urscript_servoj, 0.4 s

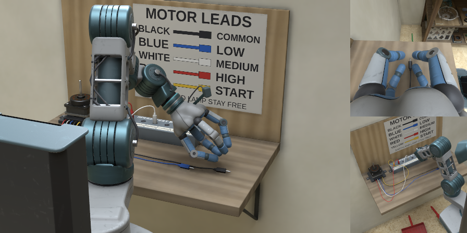R joints -20 1 16 129 59 32 -153, 516 -110 64, 6 -75 -66, -71 43 -55, 32, tips 0 -25 158, 26 0 158, 0 26 158, -26 0 158. Torso joints 518. Camera -833 -554 719, 86 36 -37, 39 -92 0
servoj([-0.3408, 0.0128, 0.2808, 2.2520, 1.0305, 0.5622, -2.6709])
rq_move(204)
set_thumb([0.000, -0.025, 0.158])
set_index([0.026, 0.000, 0.158])
set_middle([0.000, 0.026, 0.158])
set_ring([-0.026, 0.000, 0.158])
set_torso([0.518])

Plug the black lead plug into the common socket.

servoj([-0.3423, 0.0076, 0.3556, 2.2810, 1.0333, 0.5101, -2.6220])
rq_move(205)
